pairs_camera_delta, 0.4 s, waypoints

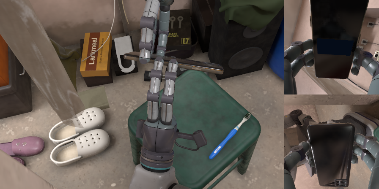R 14 -69 564, -12 98 13, 18 -11 98, 79, tips 0 -50 145, 12 47 146, -12 46 147. L 45 -47 555, 11 -98 -18, 20 -16 97, 70, tips 0 48 145, 12 -38 146, -12 -38 147. Camera 1322, -10 -48 -87

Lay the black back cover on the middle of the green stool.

R: position x=+2 y=-3 z=+0 rotation rx=+3.0 ry=+0.4 rz=+0.9 grip=+4 thumb thumb_x=+0 thumb_y=-1 thumb_z=+0 index index_x=+0 index_y=+3 index_z=+0 middle middle_x=+0 middle_y=+3 middle_z=+0 | L: position x=+0 y=+0 z=+0 rotation rx=-0.1 ry=+0.1 rz=+0.0 grip=-15 thumb thumb_x=+0 thumb_y=-30 thumb_z=-4 index index_x=+0 index_y=+22 index_z=-4 middle middle_x=+0 middle_y=+22 middle_z=-4
